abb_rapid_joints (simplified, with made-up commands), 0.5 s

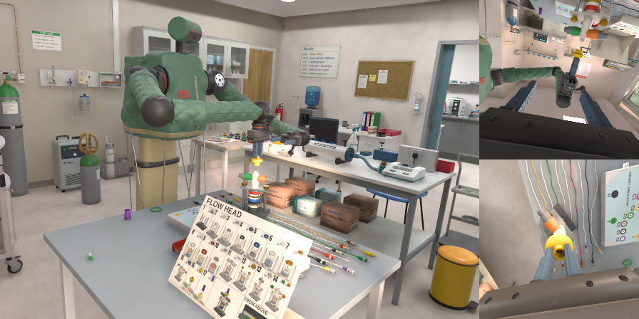R joints 79 33 -88 116 -101 90 -93, 643 -10 288, 0 0 -100, -6 -100 0, 20. L joints 17 61 -31 114 150 -59 90, 597 239 320, -9 -100 0, 100 -9 0, 80. Torso joints 896. Base. Camera 1583 -1276 642, -62 75 -23, 76 65 5
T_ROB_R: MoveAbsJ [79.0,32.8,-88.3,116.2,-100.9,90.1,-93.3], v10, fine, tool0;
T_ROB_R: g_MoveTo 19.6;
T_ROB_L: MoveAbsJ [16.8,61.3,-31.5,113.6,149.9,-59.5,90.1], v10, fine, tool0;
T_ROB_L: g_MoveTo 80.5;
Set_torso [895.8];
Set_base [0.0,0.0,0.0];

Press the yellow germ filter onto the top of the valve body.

T_ROB_R: MoveAbsJ [77.6,32.9,-89.4,115.8,-102.7,89.0,-93.6], v50, fine, tool0;
T_ROB_R: g_MoveTo 11.3;
